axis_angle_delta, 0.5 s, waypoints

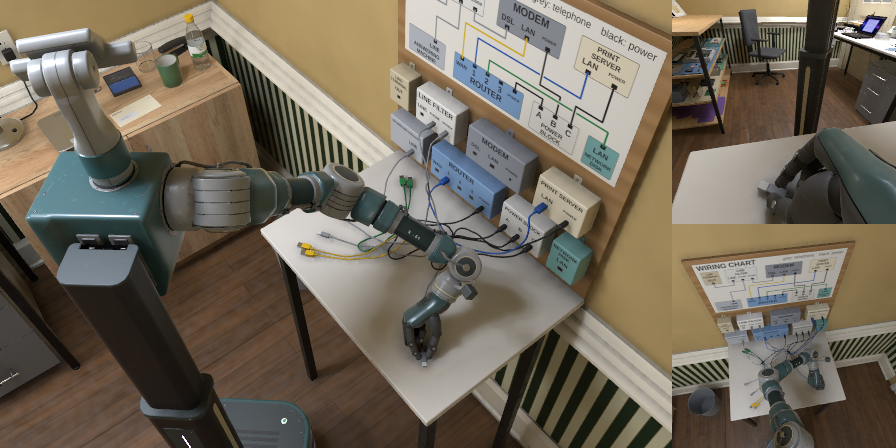R 37 -530 14, -58 -7 -81, -18 98 5, 0, tips 17 35 124, 16 56 125, 6 44 71, -10 40 62, -21 39 56. Base. Camera -626 -485 1248, 64 11 -76, 8 -99 -8

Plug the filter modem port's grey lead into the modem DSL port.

position: 0.1 0.3 2.3; rotation: 0.62 -0.78 -0.05 0.2; gripper: 0.0; thumb: 0.0 1.5 -0.5; index: 0.3 -1.5 -0.6; middle: 0.0 0.0 -0.6; ring: 0.0 0.0 -0.4; little: 0.0 0.1 -0.3
base: 0.0 0.0 0.0
